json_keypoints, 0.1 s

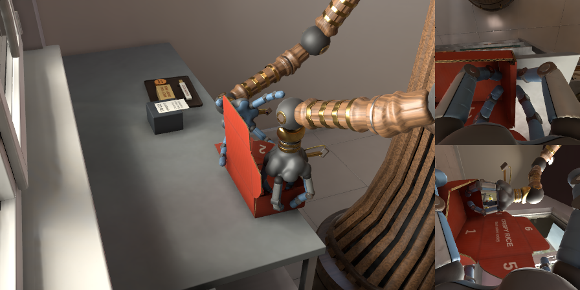R 595 -87 941, 6 98 19, 70 -17 70, 195, tips 0 -136 159, 138 0 162, 0 138 162, -139 0 162. L 583 118 826, 0 1 -100, -67 74 0, 36, tips 0 29 174, 27 -2 173, 1 -26 173, -28 2 174. Base. Camera 1089 982 1675, -28 -78 -56, -94 33 0
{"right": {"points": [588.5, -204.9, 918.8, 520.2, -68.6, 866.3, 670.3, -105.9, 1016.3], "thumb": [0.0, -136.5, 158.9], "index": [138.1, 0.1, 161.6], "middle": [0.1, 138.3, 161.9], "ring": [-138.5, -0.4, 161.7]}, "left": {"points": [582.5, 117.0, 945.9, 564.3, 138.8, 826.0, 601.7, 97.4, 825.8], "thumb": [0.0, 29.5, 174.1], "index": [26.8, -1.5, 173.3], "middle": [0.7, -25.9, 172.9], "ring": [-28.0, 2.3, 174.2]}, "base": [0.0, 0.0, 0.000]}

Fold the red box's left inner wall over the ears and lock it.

{"right": {"points": [588.6, -205.1, 918.9, 520.5, -68.8, 866.2, 670.5, -106.0, 1016.3], "thumb": [0.0, -136.8, 159.3], "index": [138.7, 0.1, 161.7], "middle": [0.1, 138.6, 161.6], "ring": [-138.8, -0.8, 161.2]}, "left": {"points": [580.6, 123.3, 946.0, 573.1, 130.2, 825.9, 588.7, 112.0, 826.2], "thumb": [0.0, 16.3, 167.6], "index": [7.1, 0.7, 163.1], "middle": [-0.5, -6.9, 163.3], "ring": [-5.9, -0.5, 162.4]}, "base": [0.1, 0.1, 0.000]}
